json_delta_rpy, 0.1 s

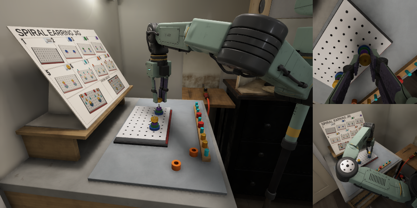R 689 -67 102, 0 0 -100, -76 -65 0, 22. Base. Camera 601 588 345, 14 -91 -38, -99 -14 -1

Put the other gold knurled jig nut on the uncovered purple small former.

{"arm": {"position": {"x": 0.1, "y": 0.8, "z": -0.5}, "rotation": {"roll": -0.3, "pitch": 0.0, "yaw": 0.4}, "grip": 0.00}}
